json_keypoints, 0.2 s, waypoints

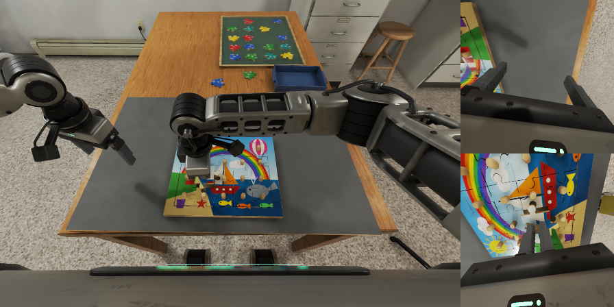R 338 69 70, 0 0 -100, -100 -6 0, 10. L 360 300 123, 0 0 -100, 27 96 0, 110. Base. Head 0 57. Camera 110 0 514, 54 0 -84, 0 -100 0
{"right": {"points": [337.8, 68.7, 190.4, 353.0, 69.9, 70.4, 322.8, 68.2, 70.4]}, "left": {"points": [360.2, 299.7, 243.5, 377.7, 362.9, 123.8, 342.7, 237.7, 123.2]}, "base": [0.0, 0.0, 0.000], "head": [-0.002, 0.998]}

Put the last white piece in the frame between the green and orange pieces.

{"right": {"points": [338.0, 68.2, 188.0, 348.2, 69.2, 68.0, 327.9, 68.0, 68.0]}, "left": {"points": [360.1, 299.3, 243.3, 377.6, 362.5, 123.6, 342.5, 237.3, 123.0]}, "base": [-0.1, 0.0, 0.000]}
